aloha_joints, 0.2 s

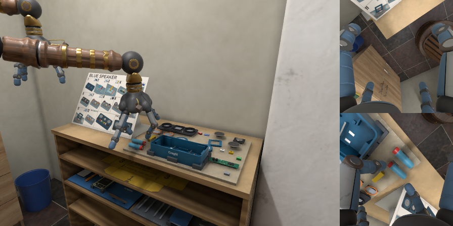R joints -65 77 103 114 111 81 50, 612 -166 59, 7 -1 -100, 21 98 0, 68, tips 0 -44 176, 146 0 157, 0 44 177, -146 0 158. L joints 61 99 -91 116 -82 85 -35, 610 297 262, 0 0 -100, 0 -100 0, 195, tips 0 110 179, 110 0 179, 0 -110 179, -110 0 179. Torso joints 411. Camera -52 -509 373, 91 29 -29, 30 -95 1
[1.058, 1.731, -1.593, 2.021, -1.439, 1.482, -0.615, 1.00, 0.000, 0.110, 0.179, 0.110, 0.000, 0.179, 0.000, -0.110, 0.179, -0.110, 0.000, 0.179, -1.127, 1.338, 1.792, 1.993, 1.931, 1.413, 0.866, 0.35, 0.000, -0.044, 0.176, 0.146, 0.000, 0.157, 0.000, 0.044, 0.177, -0.146, 0.000, 0.158, 0.411]

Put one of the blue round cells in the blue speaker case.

[1.058, 1.731, -1.593, 2.020, -1.439, 1.482, -0.615, 1.00, 0.000, 0.110, 0.179, 0.110, 0.000, 0.179, 0.000, -0.110, 0.179, -0.110, 0.000, 0.179, -1.125, 1.329, 1.805, 1.982, 1.944, 1.402, 0.869, 0.35, 0.000, -0.043, 0.176, 0.146, 0.000, 0.158, 0.000, 0.044, 0.176, -0.146, 0.000, 0.158, 0.411]
